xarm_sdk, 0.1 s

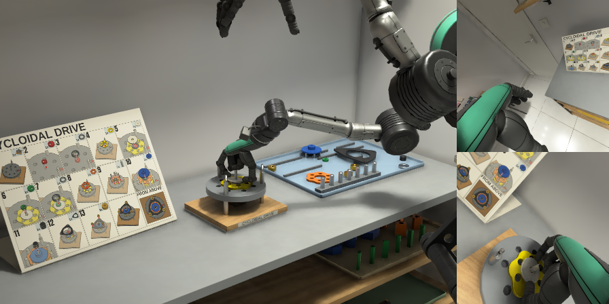R 557 -320 883, 1 0 -100, 78 -63 1, 23, tips 16 20 107, 17 72 107, 6 45 63, -10 43 56, -22 42 51. L 540 188 1366, 0 1 -100, -100 0 0, 96, tips 15 12 123, 21 -106 124, 4 -106 125, -13 -107 122, -28 -104 102. Base. Camera 624 1385 1572, -2 -94 -34, -100 3 0
right.set_servo_cartesian([557.3, -319.6, 883.3, 179.5, -0.6, 51.0])
right.set_gripper_position(207)
right.move_thumb(15.9, 20.2, 106.7)
right.move_index(16.6, 72.5, 107.2)
right.move_middle(6.2, 44.7, 63.2)
right.move_ring(-10.1, 43.5, 55.7)
right.move_little(-22.0, 42.0, 51.0)
left.set_servo_cartesian([540.1, 187.8, 1365.6, 180.0, 0.3, -90.0])
left.set_gripper_position(850)
left.move_thumb(15.1, 12.0, 123.1)
left.move_index(21.1, -105.7, 124.2)
left.move_middle(4.0, -106.2, 125.3)
left.move_ring(-12.5, -106.9, 121.5)
left.move_little(-28.1, -104.4, 102.2)
base.move(0.0, 0.0, 0.0)

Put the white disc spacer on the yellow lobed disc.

right.set_servo_cartesian([557.0, -319.8, 881.6, 179.5, -0.6, 51.0])
right.set_gripper_position(73)
right.move_thumb(16.4, 24.8, 105.5)
right.move_index(16.9, 67.1, 105.4)
right.move_middle(6.3, 44.8, 63.2)
right.move_ring(-10.2, 43.7, 55.5)
right.move_little(-21.6, 42.0, 51.0)
left.set_servo_cartesian([540.2, 187.8, 1365.6, 179.9, 0.3, -90.0])
